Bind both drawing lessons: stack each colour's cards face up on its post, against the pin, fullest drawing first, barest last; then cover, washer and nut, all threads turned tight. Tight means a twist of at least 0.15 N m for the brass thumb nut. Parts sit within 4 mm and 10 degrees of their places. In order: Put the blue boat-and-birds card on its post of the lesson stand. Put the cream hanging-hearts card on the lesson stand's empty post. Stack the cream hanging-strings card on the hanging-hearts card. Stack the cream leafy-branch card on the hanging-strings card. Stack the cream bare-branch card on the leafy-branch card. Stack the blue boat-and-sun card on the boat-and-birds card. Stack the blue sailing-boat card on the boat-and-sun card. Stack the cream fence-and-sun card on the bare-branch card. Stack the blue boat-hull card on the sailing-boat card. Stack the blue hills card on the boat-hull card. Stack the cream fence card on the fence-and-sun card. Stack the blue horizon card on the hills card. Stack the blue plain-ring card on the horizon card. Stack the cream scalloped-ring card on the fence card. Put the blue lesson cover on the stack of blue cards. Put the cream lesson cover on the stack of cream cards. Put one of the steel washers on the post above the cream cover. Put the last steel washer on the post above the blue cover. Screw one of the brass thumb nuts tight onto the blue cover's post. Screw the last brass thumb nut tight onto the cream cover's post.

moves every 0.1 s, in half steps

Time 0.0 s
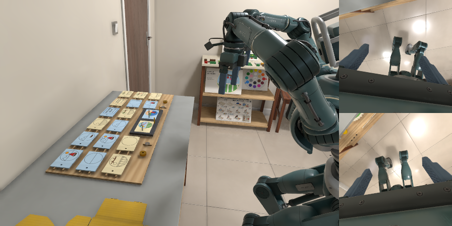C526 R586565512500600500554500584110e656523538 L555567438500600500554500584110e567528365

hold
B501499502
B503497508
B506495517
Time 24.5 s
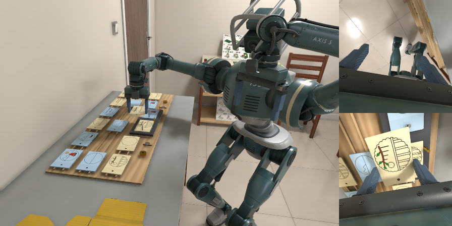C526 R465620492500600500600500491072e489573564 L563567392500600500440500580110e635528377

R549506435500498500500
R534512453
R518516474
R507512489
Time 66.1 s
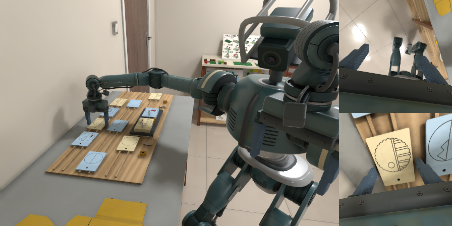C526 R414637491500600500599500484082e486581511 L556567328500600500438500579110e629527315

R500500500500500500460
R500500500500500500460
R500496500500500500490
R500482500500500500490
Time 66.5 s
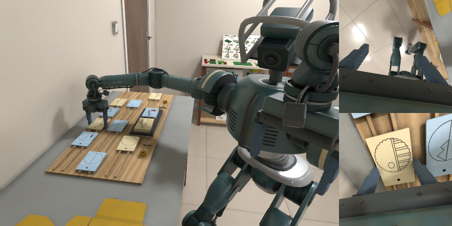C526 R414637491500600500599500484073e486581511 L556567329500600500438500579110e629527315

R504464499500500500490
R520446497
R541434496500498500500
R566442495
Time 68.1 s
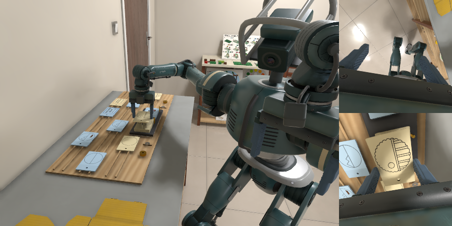C526 R471622484500600500600500491073e524576537 L556567328500600500438500579110e629528316

Re503500501
hold
hold
R499502503
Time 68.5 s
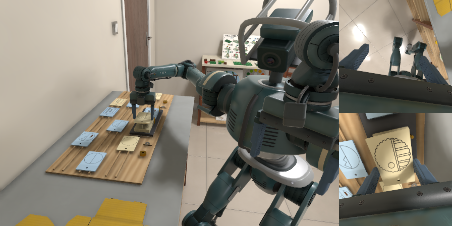C526 R472623483500600500600500491073e524576537 L556567329500600500438500579110e629528316

R500504504
R501508504
R501512502
R500524500
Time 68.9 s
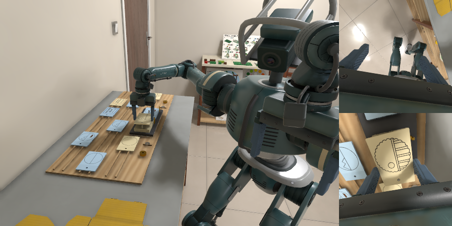C526 R472625484500600499600500491073e525576537 L556567328500600500438500579110e629528316

R500534500
R502530499500504500500
R503522501502508499500
R503510501500508500500
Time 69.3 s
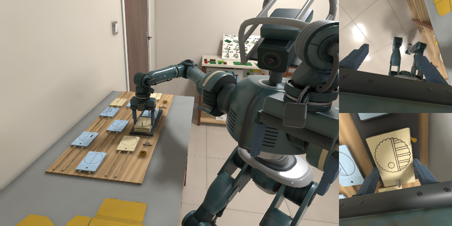C526 R472630484500600501599500488073e525575537 L556567328500600500438500579110e629528316

hold
R500504500
hold
R500504500500500500511
hold
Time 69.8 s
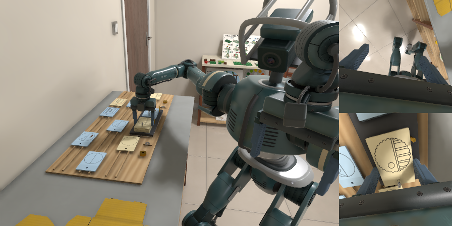C526 R472630484500600501599500487075e525575537 L556567328500600500438500579110e629528316

hold
hold
R500496500
R500478500
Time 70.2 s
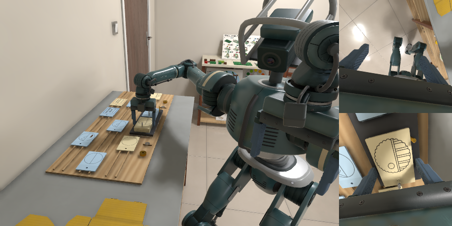C526 R472631484500600500599500487084e525575537 L556567328500600500438500579110e629528316

R494460496
R464452483
R433458469
R413476460
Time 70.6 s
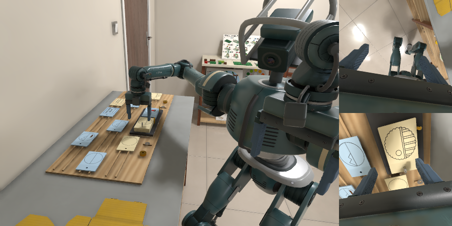C526 R465622481500600500599500487084e517576534 L556567329500600500438500579110e629528316

R402490455
R400498454
R400500454
R398502454
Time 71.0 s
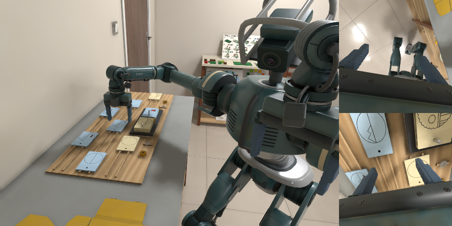C526 R444620471501600500599499487084e497578522 L556567329500600500438500579110e629528316

R397504452
R397510452501502502500e431506421
R400514454e437500416
R406520458
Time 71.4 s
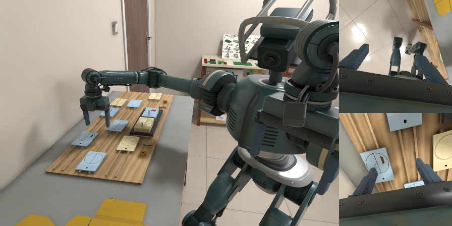C526 R422622461501600500599499486084e481580504 L556567329500600500438500579110e629528316

R417528465
R444534476
R472536489
R489522500
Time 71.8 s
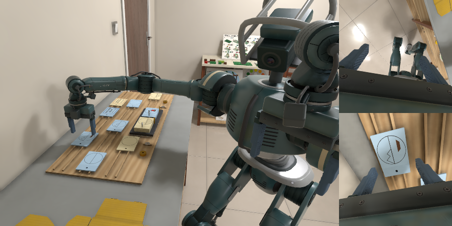C526 R410629455501600500599499486084e475581491 L556567328500600500438500579110e629528316

hold
hold
hold
R500518500
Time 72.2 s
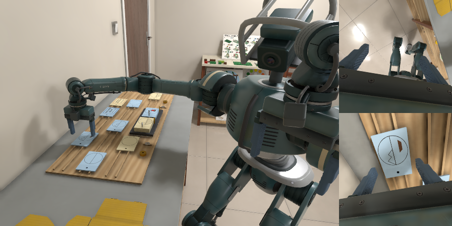C526 R409630456500600500599500486084e475582491 L556567328500600500438500579110e629528316

R498534501
R498538501
R500530500
R502516499
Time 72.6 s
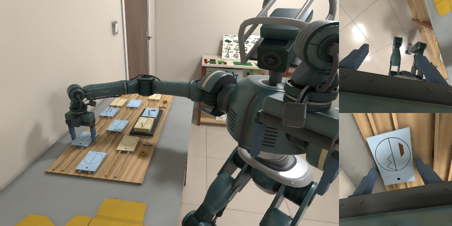C526 R409637456500600500599500486084e475584491 L556567328500600500438500579110e629528316

R500506500
R500500500498502501500
hold
hold
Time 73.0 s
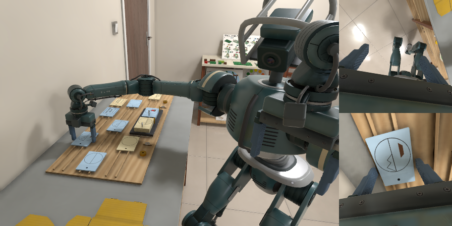C526 R409638456500600500599500485084e475584491 L556567329500600500438500579110e629528316

R500500500500500500460
R500500500500500500460
R500500500500500500460
R500500500500500500460
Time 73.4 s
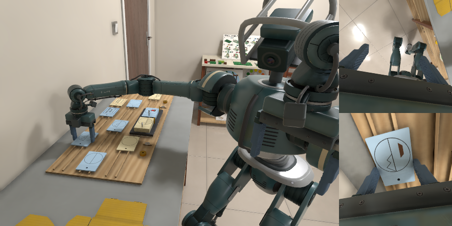C526 R409638456500600500599500485073e475584491 L556567328500600500438500579110e629528316

R500496500500500500490
R500480500500500500490
R504460505500500500490
R523446523500498500500
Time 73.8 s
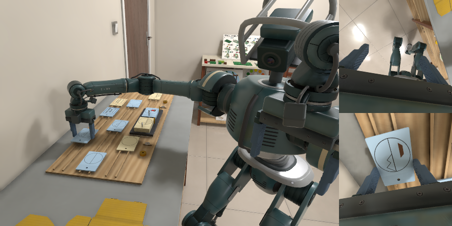C526 R410633456500600499599500485073e475583492 L556567328500600500438500579110e629528316

R546442543
R563452560
R574466569500498500500
R578480574
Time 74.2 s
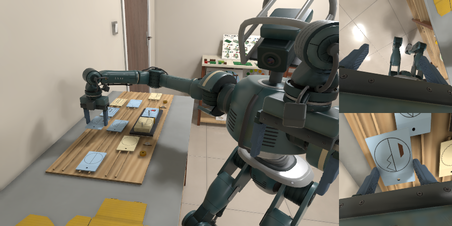C526 R424623469498600500599502487073e484580508 L556567328500600500438500579110e629528316

R581486575501498497500
R581490575
R581494575499498498500
R581496575499496498500e588490566
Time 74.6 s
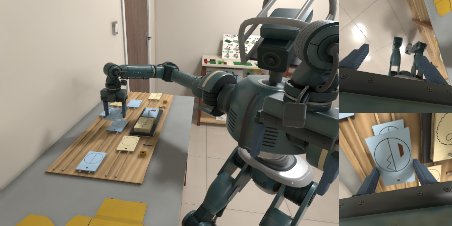C526 R441620485499600500599501488072e501577525 L556567328500600500438500579110e629528316

R581498575e592498558
R578500574499498498500
R581500575499498498500
R581502575
